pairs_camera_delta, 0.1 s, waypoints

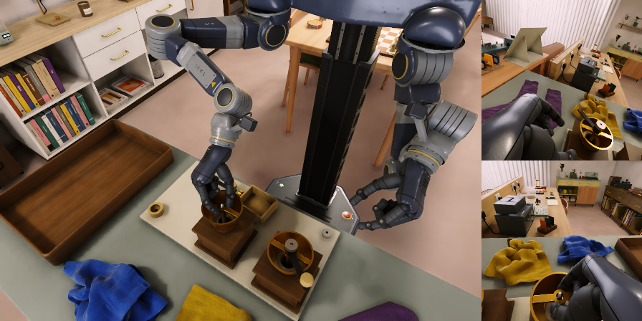R -42 104 665, 31 90 30, -85 40 -35, 8, tips 15 31 124, 15 63 125, 7 45 63, -10 42 56, -22 42 51. L 231 100 567, -74 47 47, -2 -72 69, 24, tips 15 -20 125, 15 -74 125, 7 -43 74, -10 -40 66, -22 -40 59. Base. Camera 1515, -4 -68 -73

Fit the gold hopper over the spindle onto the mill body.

R: position x=+1 y=+12 z=+13 grip=-8 thumb thumb_x=+2 thumb_y=+15 thumb_z=-5 index index_x=+2 index_y=-15 index_z=-5 middle middle_x=+0 middle_y=+0 middle_z=+0 ring ring_x=+0 ring_y=-1 ring_z=+1 little little_x=+1 little_y=-1 little_z=+0 | L: position x=+0 y=+0 z=-1 rotation rx=-0.1 ry=+0.2 rz=+0.3 grip=+1 thumb thumb_x=+0 thumb_y=+0 thumb_z=+0 index index_x=+0 index_y=+0 index_z=+0 middle middle_x=+0 middle_y=+0 middle_z=-1 ring ring_x=+0 ring_y=+0 ring_z=+0 little little_x=+0 little_y=+0 little_z=-1 | base forward=+0 left=+0 turn_left=+0.0
